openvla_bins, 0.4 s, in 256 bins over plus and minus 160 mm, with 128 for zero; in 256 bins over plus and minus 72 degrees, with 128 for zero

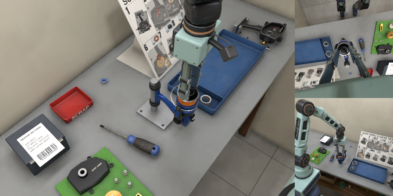R 105 -30 722, 1 62 78, -55 66 -52, 39. Base. Camera 746, -2 -62 -78

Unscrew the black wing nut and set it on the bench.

128 128 128 128 128 128 0 128 128 128
